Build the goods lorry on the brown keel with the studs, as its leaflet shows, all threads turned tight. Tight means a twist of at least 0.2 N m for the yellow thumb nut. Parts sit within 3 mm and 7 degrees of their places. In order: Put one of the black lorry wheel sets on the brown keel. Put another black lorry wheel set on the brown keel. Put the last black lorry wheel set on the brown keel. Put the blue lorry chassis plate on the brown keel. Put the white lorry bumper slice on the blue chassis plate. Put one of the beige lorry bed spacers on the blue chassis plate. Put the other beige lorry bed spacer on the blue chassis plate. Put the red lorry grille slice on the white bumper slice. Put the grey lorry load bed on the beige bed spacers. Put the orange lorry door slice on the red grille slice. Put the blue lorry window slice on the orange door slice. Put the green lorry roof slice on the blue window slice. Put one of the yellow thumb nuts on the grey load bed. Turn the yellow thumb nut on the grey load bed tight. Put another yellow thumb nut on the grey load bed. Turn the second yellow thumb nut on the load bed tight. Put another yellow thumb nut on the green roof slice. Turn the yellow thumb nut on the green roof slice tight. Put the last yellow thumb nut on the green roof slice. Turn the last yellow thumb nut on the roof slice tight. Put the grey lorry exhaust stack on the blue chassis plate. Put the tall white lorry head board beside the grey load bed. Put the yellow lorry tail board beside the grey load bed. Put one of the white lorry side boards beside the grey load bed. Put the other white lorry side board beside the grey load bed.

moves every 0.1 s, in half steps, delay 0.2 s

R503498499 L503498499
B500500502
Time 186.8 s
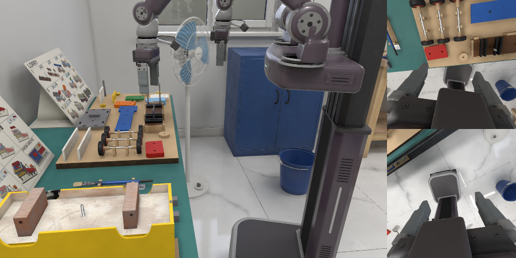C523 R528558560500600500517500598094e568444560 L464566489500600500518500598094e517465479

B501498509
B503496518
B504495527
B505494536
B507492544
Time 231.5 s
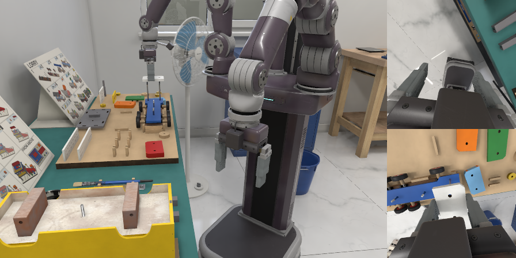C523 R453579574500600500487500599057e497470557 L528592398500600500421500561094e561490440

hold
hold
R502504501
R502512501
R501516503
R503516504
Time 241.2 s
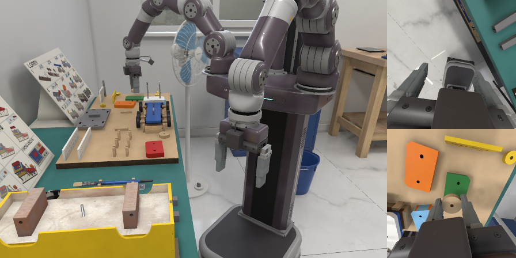C523 R427602604500600501453499588038e470497580 L528592398500600500421500561094e561491440

R520476395498488499500
R538476399498488499500
R558478408498490499500
R572478417498490499500
R582480424498490499500
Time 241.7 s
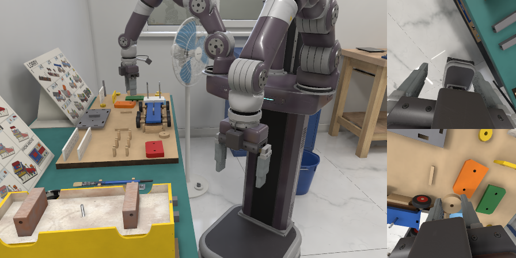C523 R431597577500600501445499583038e472487564 L528592398500600500421500561094e561491440

R585480427498490499500
R583484431498490499500
R578488437497490496500
R559500455497492496500
R538508471
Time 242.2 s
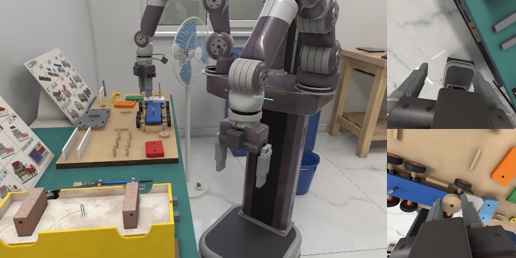C523 R451592557499600501437499578038e486476552 L529592398500600500421500561094e561491440

R519508487
hold
hold
hold
hold
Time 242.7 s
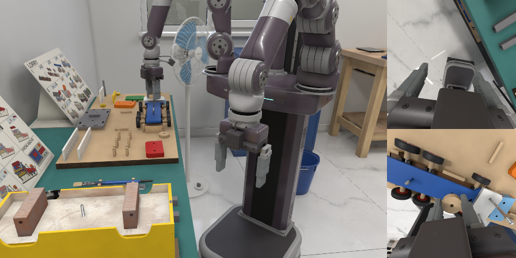C523 R458593551500600500435500576038e489474549 L528592398500600500421500561094e561491440

R502504501
R502510501
R500514500
R502516501
R503516504
R503514504
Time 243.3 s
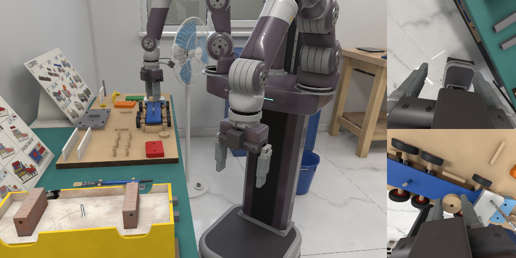C523 R458596551500600500435500576038e488475549 L528592398500600500421500561094e561491440

R503508499
R501502494
R499500497
R499500502
R503498504
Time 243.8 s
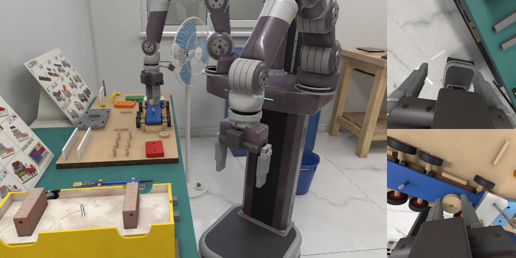C523 R458599551500600500435500576038e485477549 L529592398500600500421500561094e561491440

R507498503
R505502503
R500504500
hold
hold
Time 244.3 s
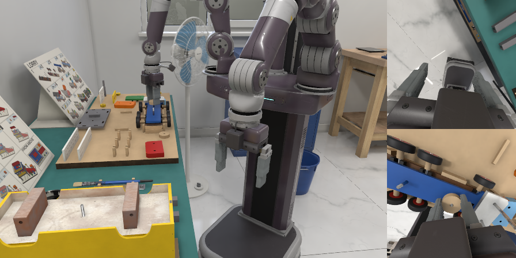C523 R458599551500600500435500576037e485478550 L529592398500600500421500561094e561491440

hold
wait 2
R502506501
R502514501
R503516499
R502512501
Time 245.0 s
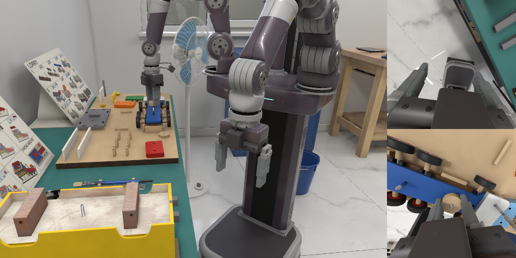C523 R458601551500600500435500576037e484478549 L529592398500600500421500561094e561491440

R502506501
hold
hold
R503500499500500500514
hold
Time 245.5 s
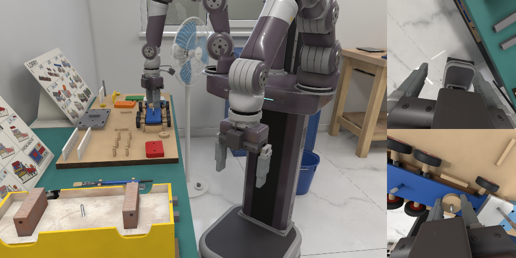C523 R458603551500600500435500576037e482480550 L529592398500600500421500561094e561491440

hold
hold
hold
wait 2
R502484501
R502464501
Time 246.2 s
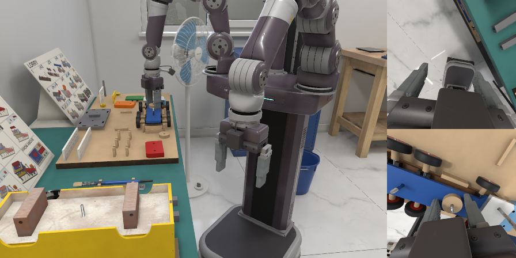C523 R458603551500600500435500576051e482480549 L528592398500600500421500561094e561491440

R504440502
R505424498500498500500
R508422482500490500500
R512432464500482500506
R519460445500474500500
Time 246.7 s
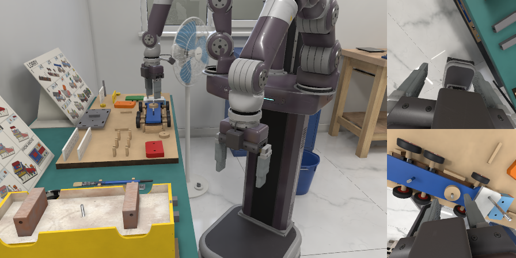C523 R458590550500600500434500575051e491473549 L529592398500600500421500561094e561491440

R524490430501468498500
R527510424499464497500
R528518425498464499500
R528522425498464499500
R527522424498464499500
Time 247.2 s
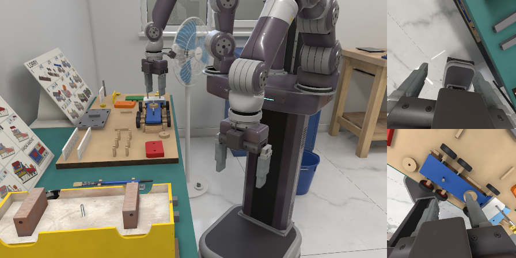C523 R463584534500600501416499555057e500468542 L528592398500600500421500561094e561491440

R527522422496464498500
R527524422496464498500
R528536425498464499500
R526548430497466501500
R519562445496474500500
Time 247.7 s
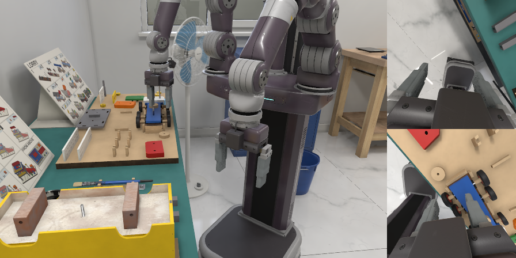C523 R470592512500600502402500521057e497473528 L529592398500600500421500561094e561490441

R514570465496482498500
R508560482
R504542495
R504522502
R502506501
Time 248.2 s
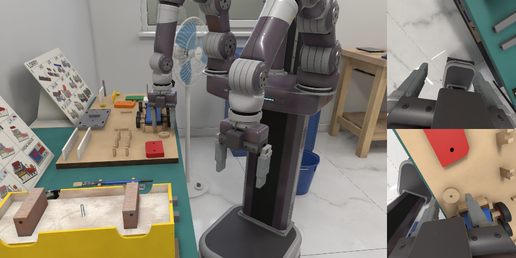C523 R473607503500600501400500508057e491482517 L528592398500600500421500561094e561490441

hold
hold
hold
R502512501
R502526501
R502528501
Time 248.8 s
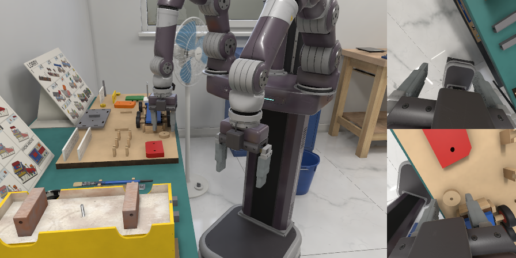C523 R473609503500600500400500508057e489485516 L529592398500600500421500561094e561490441

R502522501
R502512501499498502500
hold
hold
hold
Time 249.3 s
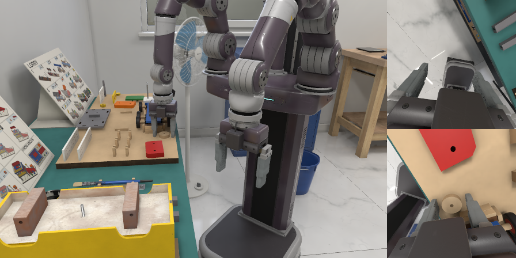C523 R473615503500600500400500507057e486490513 L528592398500600500421500561094e561490441

R499498502500500500475
hold
hold
hold
hold
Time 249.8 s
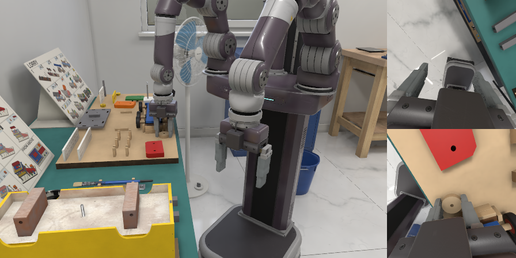C523 R473615503500600500400500507038e486490513 L529592398500600500421500561094e561490441

R502498501500500500492
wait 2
R502486501
R502470501
R501448503
R497432505
R492428523
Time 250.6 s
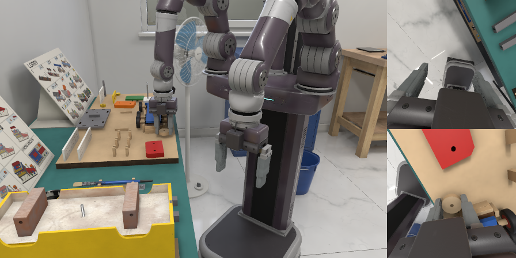C523 R473611503500600500400500507038e488487515 L529592398500600500421500561094e561490441

R481432540500498500500
R470446559500496500500
R461462574503494499500
R459478578503494499500
R461488574504494502500
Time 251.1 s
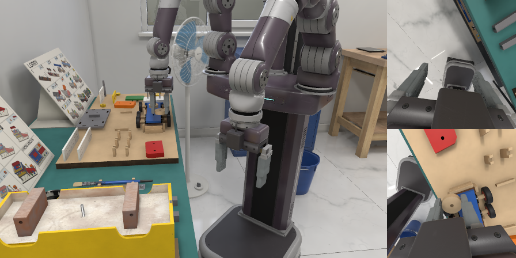C523 R468594512500600499400500504038e495474527 L529592398500600500421500561094e561490441

R474498556504496502500
R487506533
R495506515
R497502505
hold
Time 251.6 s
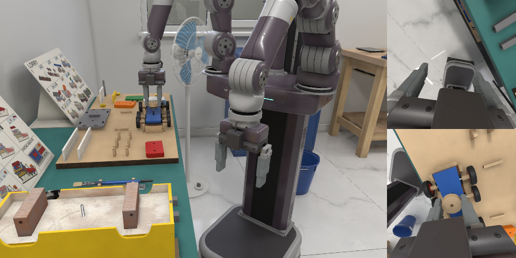C523 R461593526500600500400500501038e492473536 L529592398500600500421500561094e561491440

hold
hold
R502506501
R501512503
R501516503
R502516501
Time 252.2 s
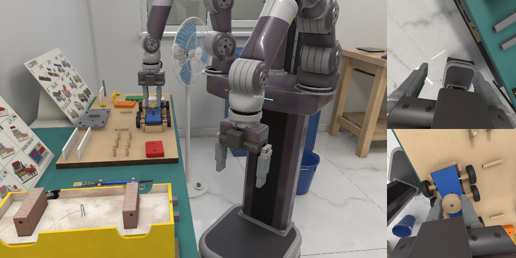C523 R461594527500600500400500501038e491474536 L529592398500600500421500561094e561490441

R501516503
R502514505
R502508501
R502502496
R499500497
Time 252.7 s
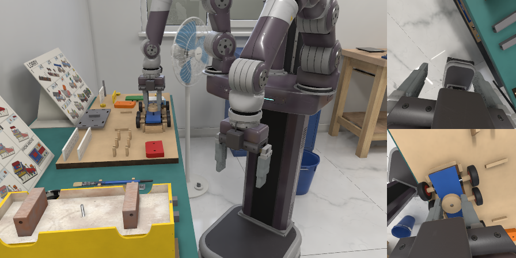C523 R461598527500600500400500501038e487477535 L529592398500600500421500561094e561490441

hold
R502498501
R505500503
R505502503
R502504501
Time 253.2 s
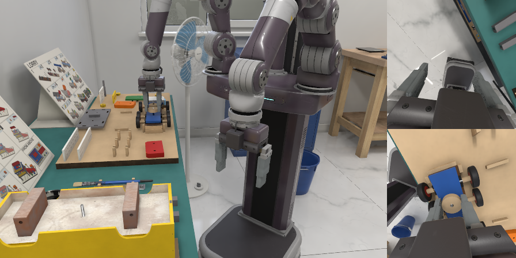C523 R461599527500600500400500501038e487477535 L529592398500600500421500561094e561491441

R500502500
hold
hold
hold
hold
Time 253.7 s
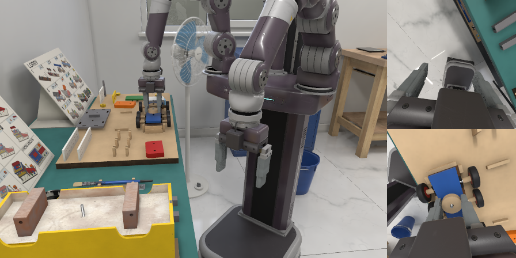C523 R461600527500600500400500501038e486478535 L529592398500600500421500561094e561490441

hold
R502506501
R502514501
R502516501
R502512501
R502506501
hold
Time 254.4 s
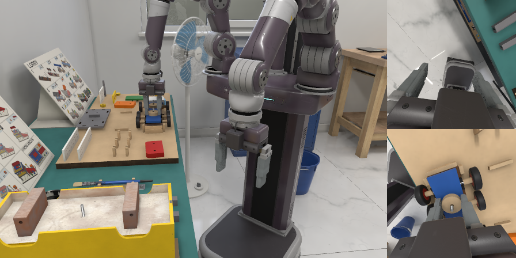C523 R461603527500600500400500501038e485480534 L528592398500600500421500561094e561491441

hold
R502500501500500500512
hold
hold
hold
hold
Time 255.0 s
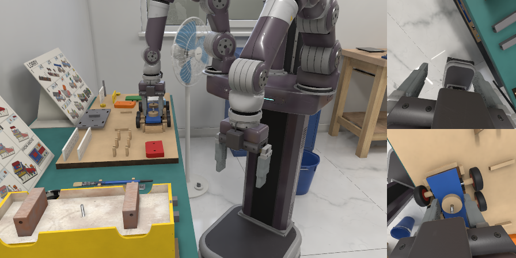C523 R461603527500600500400500501050e484480534 L529592398500600500421500561094e561491441

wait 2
R501480503
R502460501
R504436502
R504420495500498500500
R508428468500496500500
R511452439501494498524
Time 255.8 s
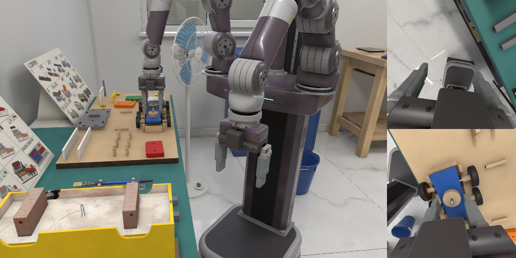C523 R461595527500600500400500501050e490475536 L528592398500600500421500561094e561490441

R513492416499490497500
R514526403498488499500
R515544397498490499500
R517548398498490499500
R518548400498488499500
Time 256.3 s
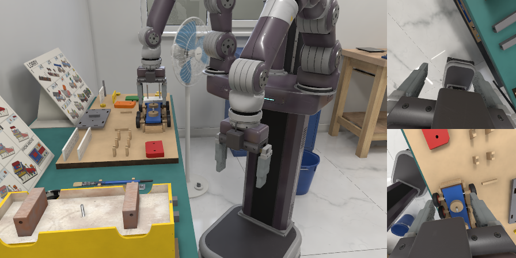C523 R463588510500600501400500494074e496472529 L529592398500600500421500561094e561491440

R518550400497488501500
R516550404496490500500
R515550412496492498500
R512544437498494499500
R508534464497496501500
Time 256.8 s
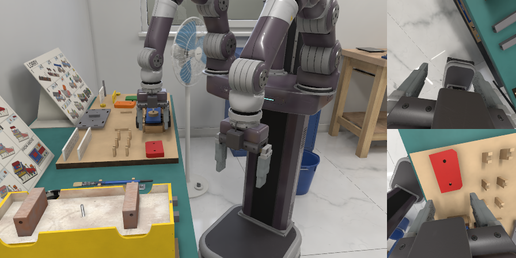C523 R466601483500600501401500484074e491484509 L529592398500600500421500561094e561490441

R503518484
hold
hold
hold
hold
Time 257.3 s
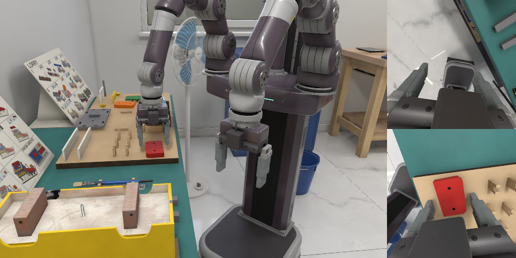C523 R468608473500600500402500481074e490491501 L529592398500600500421500561094e561490441

R502512501
R502526501
R502528501
R502524501
R501514503
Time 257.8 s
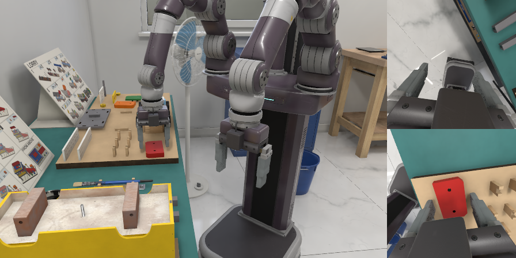C523 R468611473500600500402500481074e489493500 L529592398500600500421500561094e561490441

hold
hold
hold
R502498501500498500475
hold
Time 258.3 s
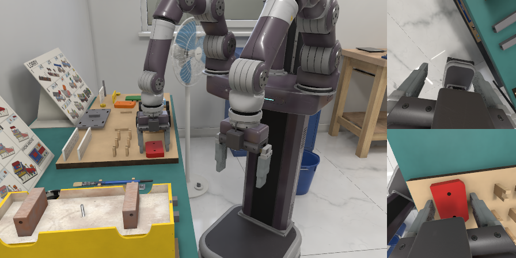C523 R468615473500600500402500482074e488496499 L529592398500600500421500561094e561490441

R500498500500500500500
hold
hold
hold
R501498503500500500490
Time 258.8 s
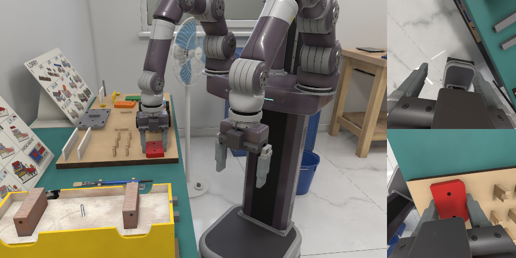C523 R468615473500600500402500481057e488496499 L529592398500600500421500561094e561490441

hold
R503498504
hold
R501498503
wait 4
R501482503
R501464507500502500500
R497444525500512500500
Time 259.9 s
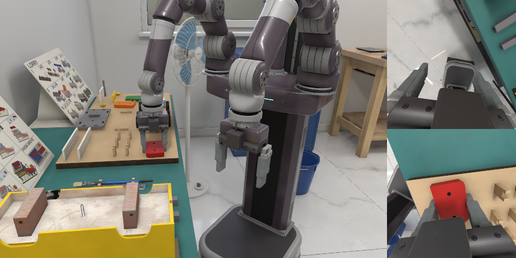C523 R468615474500600500402500481057e488496499 L529592398500600500421500561094e561490441

R496434547500522500500
R492442565500528500500
R491456575501534498500
R490466579503536499500
R490472579503536499500
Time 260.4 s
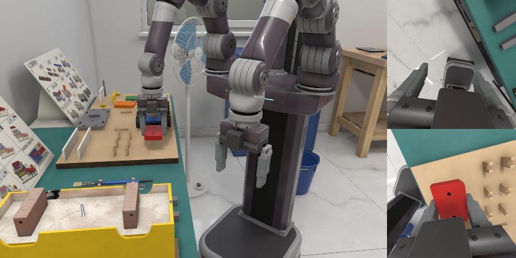C523 R467602482499600499400499495057e491484509 L529592398500600500421500561094e561490441

R490476579502538501500
R491476582502538501500
R491474582502536501500
R491474580503536499500
R490476579503536499500
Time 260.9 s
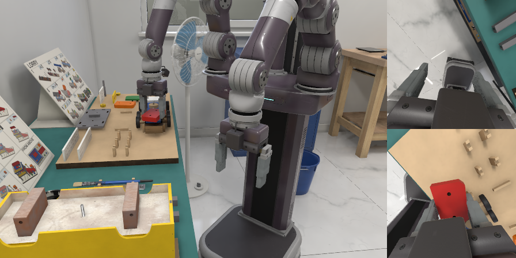C523 R464594503500600499404500529057e492476523 L529592398500600500421500561094e561490441

R489476581502538501500
R491474582502538501500
R491474582502536501500
R491474580503536499500
R490474579503538499500
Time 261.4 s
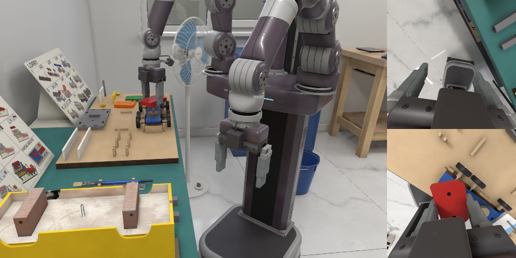C523 R461587526500600499421501562057e497470539 L529592398500600500421500561094e561491440

R489476581502538501500
R491476582502536501500
R491474580503536499500
R491474580503538499500
R491476582503538499500
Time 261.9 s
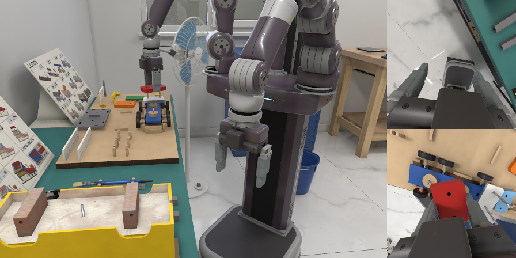C523 R459582545500600499444501583057e500468547 L528592398500600500421500561094e561491440

R491478582503536499500
R491486580503536499500
R491494575502534501500
R494508555502526501500
R496518531502514501500
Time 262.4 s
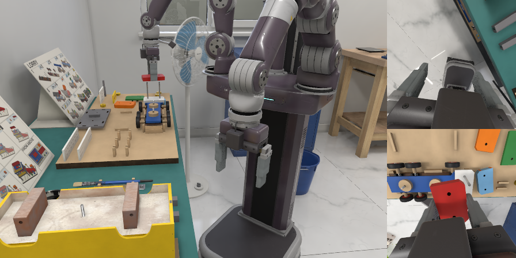C523 R456576566500600499475501597057e500467554 L529592398500600500421500561094e561491440

R499516513
R500504504502502501500
R504498502
hold
hold
